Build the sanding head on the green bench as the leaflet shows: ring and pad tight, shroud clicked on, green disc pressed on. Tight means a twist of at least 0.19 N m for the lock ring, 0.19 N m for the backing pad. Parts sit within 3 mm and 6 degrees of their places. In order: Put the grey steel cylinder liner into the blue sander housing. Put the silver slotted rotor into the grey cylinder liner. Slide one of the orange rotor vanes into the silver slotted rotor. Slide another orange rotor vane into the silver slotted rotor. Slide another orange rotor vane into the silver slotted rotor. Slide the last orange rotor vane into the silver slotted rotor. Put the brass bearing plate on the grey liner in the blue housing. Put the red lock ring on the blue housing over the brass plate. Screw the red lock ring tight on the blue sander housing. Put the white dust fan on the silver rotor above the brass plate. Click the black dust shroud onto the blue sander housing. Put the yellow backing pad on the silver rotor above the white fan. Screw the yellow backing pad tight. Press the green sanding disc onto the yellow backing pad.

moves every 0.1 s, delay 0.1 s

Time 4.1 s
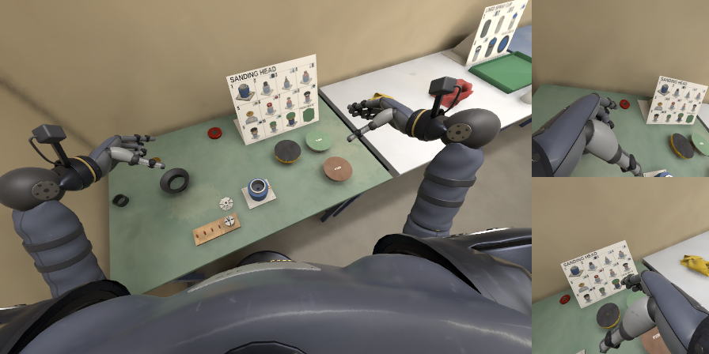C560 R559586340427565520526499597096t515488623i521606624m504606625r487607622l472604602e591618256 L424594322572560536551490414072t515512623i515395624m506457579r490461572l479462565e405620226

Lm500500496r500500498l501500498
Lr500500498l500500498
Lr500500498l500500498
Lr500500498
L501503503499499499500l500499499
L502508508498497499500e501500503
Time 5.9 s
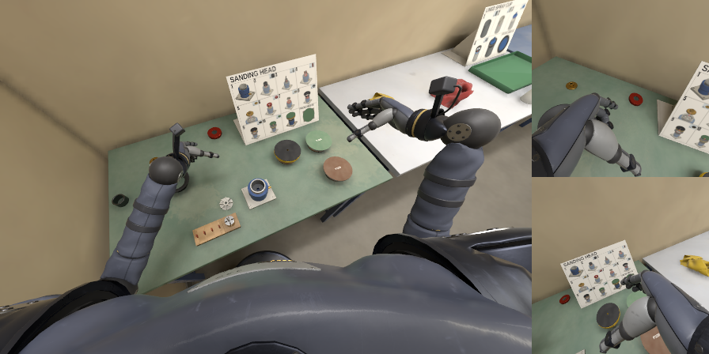C561 R559586340427565520526499597096t515488623i521606624m504606625r487607622l472604602e591618256 L445627349552567553580484442072t515512623i515395624m506457575r490460566l479461560e408621239

L527514506506498506500e503499509
L524511503506499505500e503500508
L520508502506501504500e501500505
L515506501504501502500e501500504
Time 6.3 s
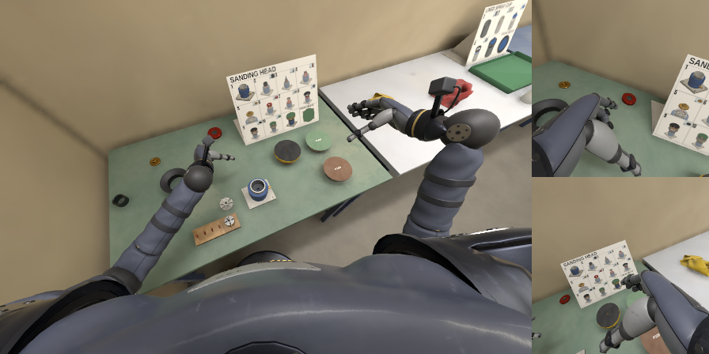C561 R559586340427565520526499597096t515488623i521606624m504606625r487607622l472604602e591618256 L456633351545565561582497443072t515512623i515395624m506457575r490460566l479461560e410621243

L509503500503501501500e500500502
L504501499
hold
hold
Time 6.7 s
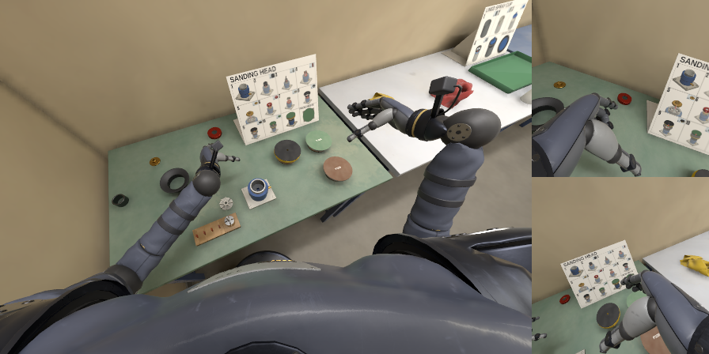C561 R559586340427565520526499597096t515488623i521606624m504606625r487607622l472604602e591618256 L460634351545564563581500442072t515512623i515395624m506457575r490460566l479461560e410621244

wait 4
L491502496500496500500t500492502i500514502
L482503492499492500500t500488502i500517502
L472505487499489500500t500489501i500515501
L463506483499485500500t500489500i500504500e495500481
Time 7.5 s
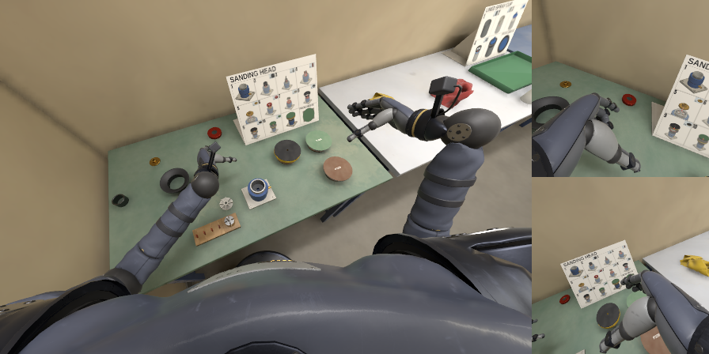C561 R559586340427565520526499597096t515488623i521606624m504606625r487607622l472604602e591618256 L456634350541564565584500446059t515506625i515407626m506457575r490460566l479461560e410622242

L458508481499482500500t500496500e495500480
L456508481499481500500t500490501i501512500m500500498r500500498l500500499e497500480
L456508480499481500500t500499500i500502500m500499500r499500500l501500500e498500481
L456508480498481500500t500499499m500499500l501500500e499500483
